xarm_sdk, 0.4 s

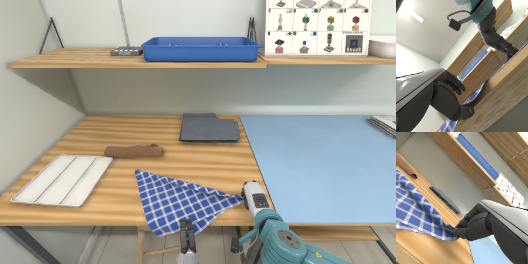R 537 -150 827, 58 0 -81, 81 1 58, 0, tips 13 41 125, 20 50 125, 4 48 125. L 453 32 780, 98 12 -15, -14 -2 -99, 41, tips 16 -19 124, 21 -75 125, 4 -75 125. Base. Head 0 34. Camera 183 0 1316, 83 0 -56, 0 -100 0
right.set_servo_cartesian([537.4, -150.3, 827.0, 144.4, 0.3, 90.3])
right.set_gripper_position(0)
right.move_thumb(13.1, 40.7, 125.1)
right.move_index(19.9, 49.7, 125.3)
right.move_middle(3.8, 48.3, 124.7)
left.set_servo_cartesian([453.0, 31.7, 779.6, -98.4, 0.1, -83.2])
left.set_gripper_position(361)
left.move_thumb(15.6, -19.0, 123.9)
left.move_index(20.8, -74.5, 125.4)
left.move_middle(4.1, -75.0, 125.1)
base.move(0.0, 0.0, 0.0)
head.move(0.0, 34.4)

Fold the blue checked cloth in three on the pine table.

right.move_thumb(16.5, 58.3, 118.8)
right.move_index(19.8, 39.5, 121.1)
right.move_middle(4.1, 44.1, 122.6)
left.set_servo_cartesian([449.6, 31.5, 783.1, -99.2, -0.3, -81.9])
left.set_gripper_position(288)
left.move_thumb(15.6, -26.0, 122.9)
left.move_index(20.8, -69.3, 124.4)
left.move_middle(4.1, -72.6, 124.1)
base.move(-0.1, 0.0, 0.0)
head.move(0.2, 34.4)
